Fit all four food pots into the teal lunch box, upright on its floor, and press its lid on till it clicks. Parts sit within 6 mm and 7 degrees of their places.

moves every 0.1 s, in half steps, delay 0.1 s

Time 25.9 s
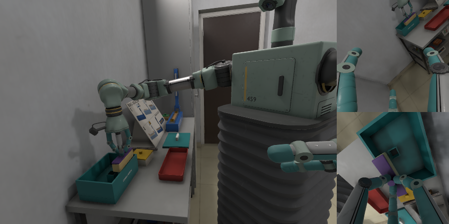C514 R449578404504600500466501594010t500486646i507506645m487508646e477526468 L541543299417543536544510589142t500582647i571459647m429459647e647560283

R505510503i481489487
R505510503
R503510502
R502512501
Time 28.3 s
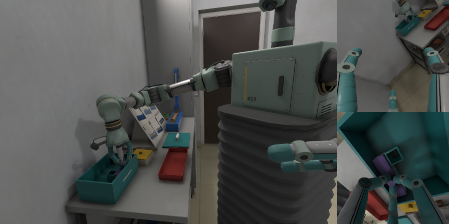C514 R449590405512599498466506594010t500486646i507505645m486508646e478533467 L541543299417543536544510589142t500582647i571459647m429459647e647560283

hold
hold
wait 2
Rt500511495i491495495m514489491
R501498503t500501500i499500500m501500500
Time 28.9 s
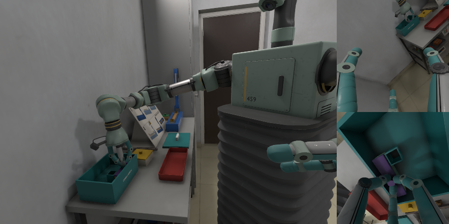C514 R449590405512599498466506594010t500486646i507505645m486508646e478533467 L541543299417543536544510589142t500582647i571459647m429459647e647560283

Rt500499500i501501500m499501500
R498498503t500498500i502501500m498501500
R498498503501500498500t500497499i503502499m498501499
R498494503500500500500t500495499i509505500m496502499
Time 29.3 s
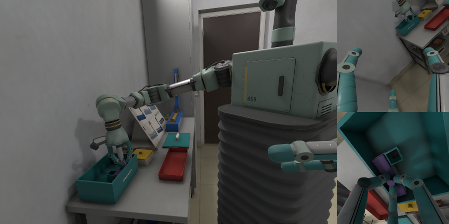C514 R449590405512599498466506594015t500483647i509506646m484510647e478533467 L541543299417543536544510589142t500582647i571459647m429459647e647560283

R501482506499500504500t500494500i510505501m496502500
R505468511498500511500i507504501
R513456521495500521500t500499501m500500501
R519454530491502530500
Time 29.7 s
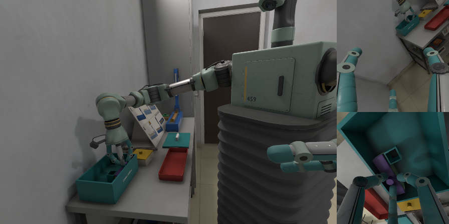C514 R449588406509600498466505594028t500478646i518510646m480512646e478531470 L541543298417543536544510589142t500582647i571459647m429459647e647560283

R526456537489502538500m501499500
R529462543488500540500
R533466551488500540500
R536470558489500538500
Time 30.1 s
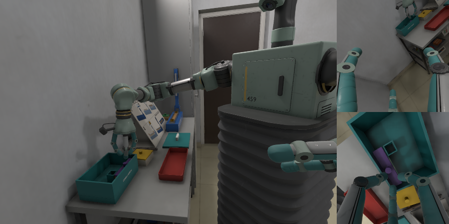C514 R452581412488599492466503594027t500478647i518511646m481511647e483530485 L541543299417543536544510589142t500582647i571459647m429459647e647560283

R541476571490498532500
R542484581494498523500
R534496588503496507500
R521508587510498492500
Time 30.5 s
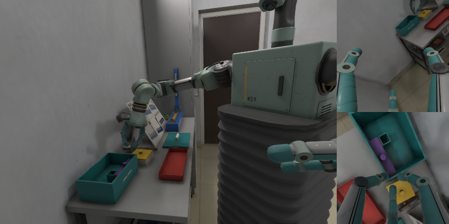C514 R458577423470595487464502593027t500478647i518511646m481511647e492527501 L541543299417543536544510589142t500582647i571459647m429459647e647560283

R506516577516498477500
R498520567517498468500
R493516553516498462500
R493514543513498463500
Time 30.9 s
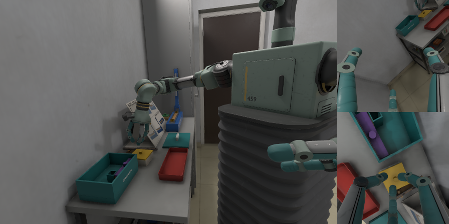C514 R459580436482598494463499593027t500478647i518511646m481511647e494524505 L541543299417543536544510589142t500582647i571459647m429459647e646560283

R496514531509498470500
R500516522506500477500
R501510513
hold
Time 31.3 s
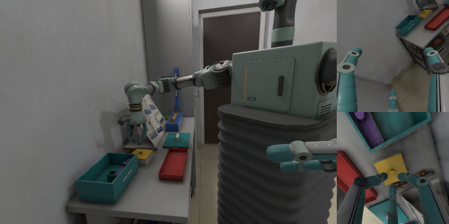C514 R459583441500600499462500593027t500478647i518511646m481511647e493524503 L541543299417543536544510589142t500582647i571459647m429459647e646560283

hold
R502498501
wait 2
R503514499
R504532501502500501500
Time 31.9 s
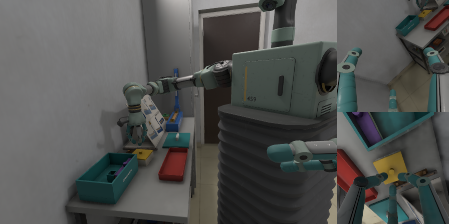C514 R458584442501600500463500593027t500478647i518511646m481511647e493525503 L541543299417543536544510589142t500582647i571459647m429459647e646560283

R506548499
R506554499
R504550501
R504542501
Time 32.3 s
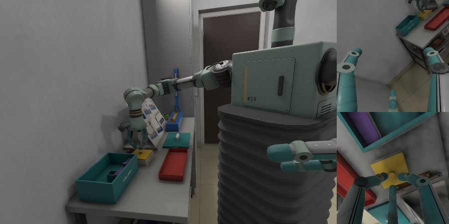C514 R459591442501600501463500593027t500478647i518511646m481511647e493528503 L541543299417543536544510589142t500582647i571459647m429459647e646560283

R503526502
hold
hold
hold
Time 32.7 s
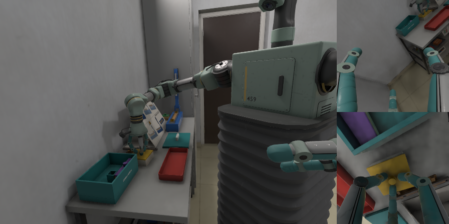C514 R459596442500600500463500593027t500478647i518511646m481511647e493529503 L541543299417543536544510589142t500582647i571459647m429459647e646560283

Rt500505500i498498501m503498500
Ri497498501m504498500
Rt500506500i496498500m504498500
Rt500506500i495497500m504497500
Rt500501500i495497500m504497500
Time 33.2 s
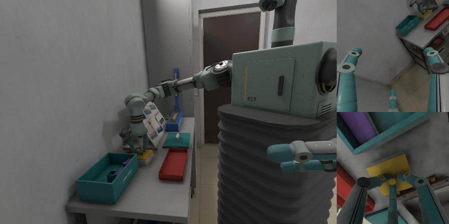C514 R459596442500600500463500593019t500483647i515509647m485509647e493529503 L541543299417543536544510589142t500582647i571459647m429459647e646560283

Ri495497500m504497500
Rt500505498i495497498m505497498
Rt500514494i486492491m515492491
Rt500521489i477487483m523487483
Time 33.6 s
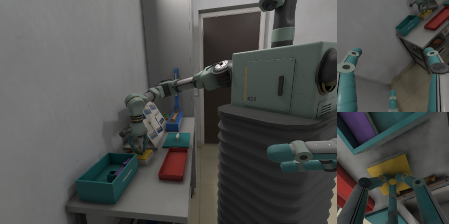C514 R459596442500600500463500593013t500486647i512507647m487507647e493529503 L541543299417543536544510589142t500582647i571459647m429459647e646560283

Rt500522487i474485480m526485480
R502494501i475485481m525485481
R500476500t500520488i476486482m525486482
R498454499
R492422497499498502500
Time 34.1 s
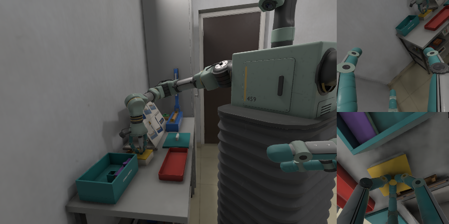C514 R459595442500600500462500593011t500487646i511507646m488507646e493529503 L541543299417543536544510589142t500582647i571459647m429459647e646560283

R487396494
R477382484500496500500
R467382470500494500500
R457404449500494500500
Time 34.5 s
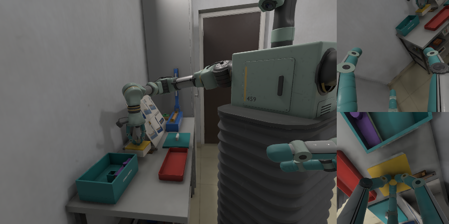C514 R456579440500600500461500592011t500487646i511507646m488507646e490522500 L541543299417543536544511589142t500582647i571459647m429459647e647560283

R448432431500494500500
R441466412500492500500
R435488400502492501500
R434502398502494501500e452510381
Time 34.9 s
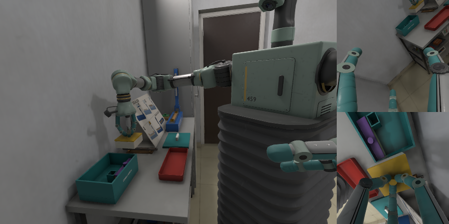C514 R447569429500600500457500590011t500487646i511507646m488507646e482519486 L541543299417543536544510589142t500582647i571459647m429459647e646560283

R438508405e460510384
R453516427499498502500
R469522453
R487516477
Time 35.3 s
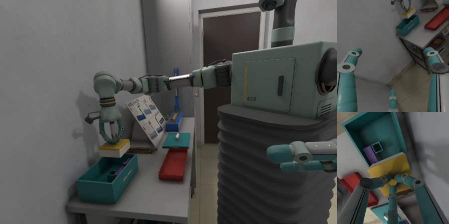C514 R437571413500600501455500590011t500487646i511507646m488507646e476521470 L541543298417543536544510589142t500582647i571459647m429459647e647559283

R496508492
hold
hold
hold
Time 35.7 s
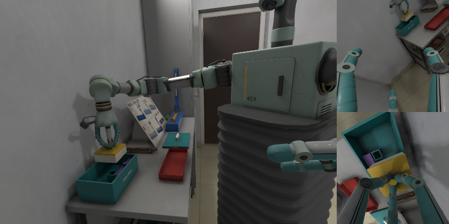C514 R435573411500600500455500589011t500487646i511507646m488507646e476522469 L541543299417543536544510589142t500582647i571459647m429459647e647559283

hold
R504500501
R504506501500502500500i475487482m525487482
R505510503
R503510502499502497500
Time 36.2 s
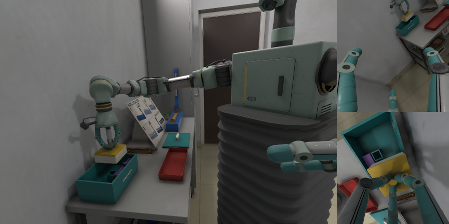C514 R436574411500600500456500590011t500487646i511507646m488507646e476523469 L541543299417543536544510589142t500582647i571459647m429459647e647559283

R503510502
R502510501
R502510501
R501510503
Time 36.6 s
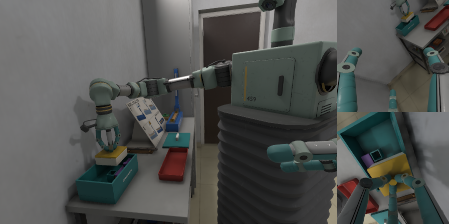C514 R436577411501600500456500590011t500487646i511507646m488507646e477524468 L541543299417543536544510589142t500582647i571459647m429459647e647559283

R502510504
R501510506
R501508506
R499508504
